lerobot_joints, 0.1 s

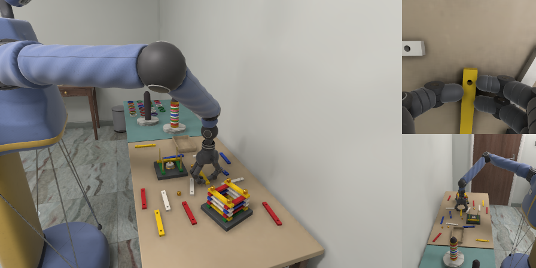R joints 100 45 -126 97 -60 3 -37, 766 -355 5, 0 0 -100, -100 2 0, 14, tips 0 -19 158, 15 18 159, -15 17 160. Torso joints 682. Base. Camera 355 -1170 644, 38 84 -40, 92 -39 5
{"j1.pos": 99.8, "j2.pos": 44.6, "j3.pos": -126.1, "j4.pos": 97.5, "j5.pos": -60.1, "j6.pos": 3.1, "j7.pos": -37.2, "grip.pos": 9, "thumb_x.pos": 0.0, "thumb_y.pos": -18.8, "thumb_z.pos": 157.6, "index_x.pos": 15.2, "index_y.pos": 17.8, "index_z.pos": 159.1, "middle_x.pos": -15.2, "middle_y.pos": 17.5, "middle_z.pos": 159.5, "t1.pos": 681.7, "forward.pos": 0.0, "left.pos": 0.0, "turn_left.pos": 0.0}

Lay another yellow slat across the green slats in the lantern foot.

{"j1.pos": 102.5, "j2.pos": 44.9, "j3.pos": -126.7, "j4.pos": 99.4, "j5.pos": -61.2, "j6.pos": 4.2, "j7.pos": -39.5, "grip.pos": 0, "thumb_x.pos": 0.0, "thumb_y.pos": -15.7, "thumb_z.pos": 156.0, "index_x.pos": 15.2, "index_y.pos": 15.5, "index_z.pos": 158.3, "middle_x.pos": -15.2, "middle_y.pos": 14.8, "middle_z.pos": 158.6, "t1.pos": 682.7, "forward.pos": 0.0, "left.pos": 0.2, "turn_left.pos": 0.0}
